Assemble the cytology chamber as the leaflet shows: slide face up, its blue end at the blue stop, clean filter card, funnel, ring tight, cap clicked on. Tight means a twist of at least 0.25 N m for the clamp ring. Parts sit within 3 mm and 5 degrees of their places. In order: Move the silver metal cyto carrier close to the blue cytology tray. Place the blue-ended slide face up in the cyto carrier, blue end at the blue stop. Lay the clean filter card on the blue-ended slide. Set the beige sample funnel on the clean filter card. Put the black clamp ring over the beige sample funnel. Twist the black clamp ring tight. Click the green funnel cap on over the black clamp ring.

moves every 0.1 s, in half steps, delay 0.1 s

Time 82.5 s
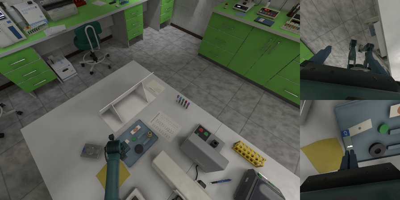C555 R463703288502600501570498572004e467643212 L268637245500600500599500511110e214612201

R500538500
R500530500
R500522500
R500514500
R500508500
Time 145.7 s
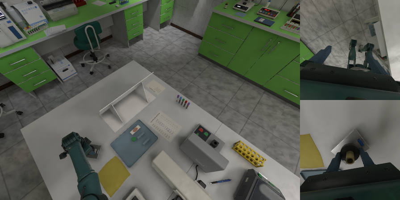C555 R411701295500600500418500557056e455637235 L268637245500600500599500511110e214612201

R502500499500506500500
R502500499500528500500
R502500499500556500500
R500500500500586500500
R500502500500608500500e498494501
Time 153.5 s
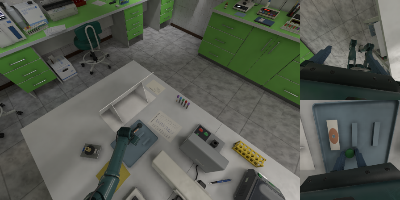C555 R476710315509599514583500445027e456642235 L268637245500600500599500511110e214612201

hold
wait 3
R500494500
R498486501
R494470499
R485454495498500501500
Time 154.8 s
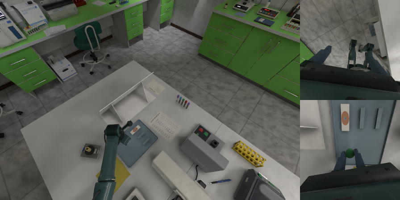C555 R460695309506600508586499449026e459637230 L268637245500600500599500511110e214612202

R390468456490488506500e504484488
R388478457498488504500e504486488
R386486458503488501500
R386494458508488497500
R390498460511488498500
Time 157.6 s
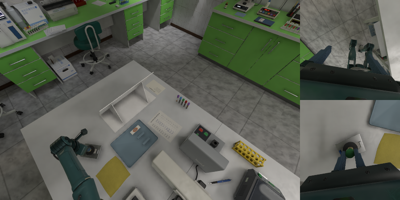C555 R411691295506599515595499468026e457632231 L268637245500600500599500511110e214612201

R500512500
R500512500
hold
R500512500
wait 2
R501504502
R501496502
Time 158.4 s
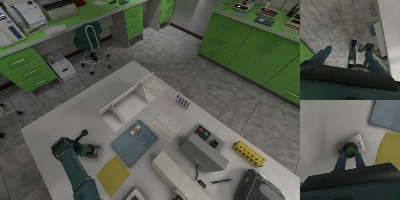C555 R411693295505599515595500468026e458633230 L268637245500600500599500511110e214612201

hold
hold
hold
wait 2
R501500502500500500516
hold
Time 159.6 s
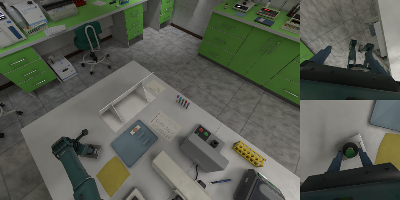C555 R411693295505599515595500468055e457633231 L268637245500600500599500511110e214612202

R500478500
R499466498
R497456492
R497448483
R495444470e507482481
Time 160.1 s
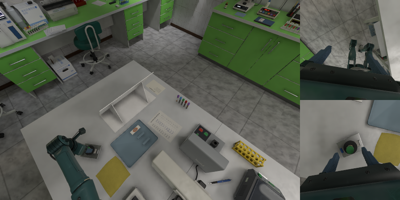C555 R411684294505599515595500468070e458631230 L268637245500600500599500511110e214612201

R493442459
R494454461
R495470470
R496484482
R497490492
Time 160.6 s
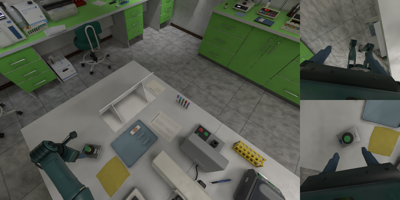C555 R409672285505599515595500468070e460629225 L268637245500600500599500511110e214612201

R500496496
hold
hold
R500500500
hold
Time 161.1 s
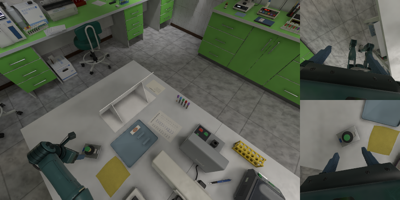C555 R409671284505599515595500468070e460628224 L268637245500600500599500511110e214612201

hold
hold
hold
hold
hold
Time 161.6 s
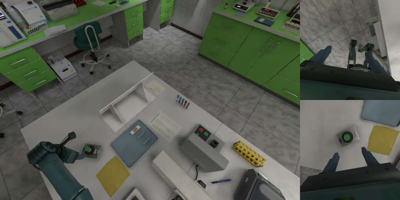C555 R409671284505599515595500468070e460628224 L268637245500600500599500511110e214612201

done
